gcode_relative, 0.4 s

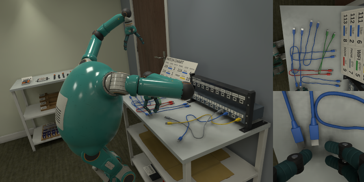R 324 -134 838, 1 -3 -100, 96 -27 2, 17, tips 0 -18 145, 12 17 146, -12 17 146. L 457 206 1234, 17 5 -98, 95 -27 15, 126, tips 0 75 145, 12 -74 147, -12 -74 147. Base. Camera -347 -1053 1413, 49 80 -35, 82 -56 -11

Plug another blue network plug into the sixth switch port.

T1 G91 G1 X-2.5 Y0.4 Z-19.0 A0.0 B0.1 C0.2 S16.1
T1 M100 (thumb) 0.0 -5.6 2.1
T1 M100 (index) 0.0 4.1 2.1
T1 M100 (middle) 0.0 4.1 2.1
